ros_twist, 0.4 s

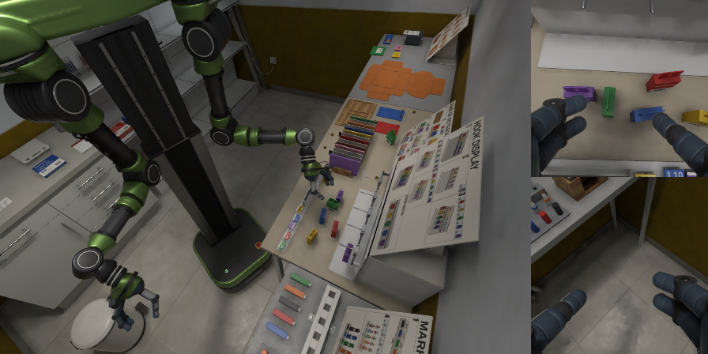R 430 -400 195, 60 -22 -77, -34 -94 0, 64, tips 0 -41 145, 12 40 146, -12 40 146. L 452 390 155, 53 19 -83, 34 -94 0, 63, tips 0 40 145, 12 -40 146, -12 -40 147. Base. Camera 829 -101 996, -55 32 -77, 61 78 -12

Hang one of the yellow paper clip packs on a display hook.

right_twist: {linear: {x: 0.000, y: 0.000, z: 0.000}, angular: {x: 0.00, y: 0.00, z: 0.00}}
right_gripper: {position: 0.064}
right_thumb: {thumb_x: 0.000, thumb_y: 0.000, thumb_z: 0.000}
right_index: {index_x: 0.000, index_y: 0.000, index_z: 0.000}
right_middle: {middle_x: 0.000, middle_y: 0.000, middle_z: 0.000}
left_twist: {linear: {x: -0.144, y: 0.145, z: -0.030}, angular: {x: -0.08, y: 0.17, z: -0.02}}
left_gripper: {position: 0.063}
left_thumb: {thumb_x: 0.000, thumb_y: 0.000, thumb_z: 0.000}
left_index: {index_x: 0.000, index_y: 0.000, index_z: 0.000}
left_middle: {middle_x: 0.000, middle_y: 0.000, middle_z: 0.000}
cmd_vel: {linear: {x: 0.000, y: 0.000}, angular: {z: 0.000}}
